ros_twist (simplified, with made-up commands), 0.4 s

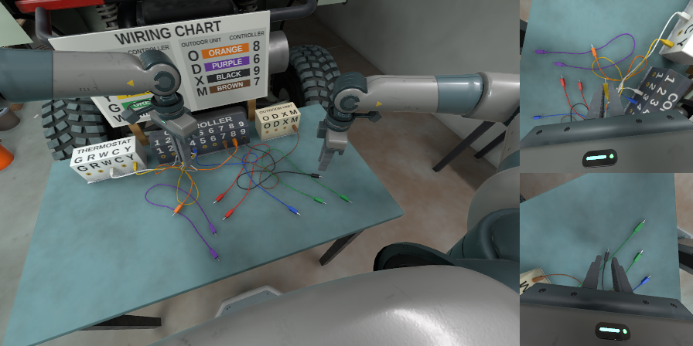R 469 -354 78, 0 0 -100, -89 46 0, 25. L 571 56 133, -6 8 -100, 83 56 0, 11. Base. Camera 125 -25 634, 55 -18 -82, -32 -95 0

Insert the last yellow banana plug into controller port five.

right_twist: {linear: {x: 0.000, y: 0.000, z: 0.000}, angular: {x: 0.00, y: 0.00, z: 0.00}}
right_gripper: {position: 0.025}
left_twist: {linear: {x: -0.069, y: -0.006, z: 0.069}, angular: {x: 0.25, y: 0.36, z: 1.09}}
left_gripper: {position: 0.000}
cmd_vel: {linear: {x: 0.000, y: 0.000}, angular: {z: 0.000}}
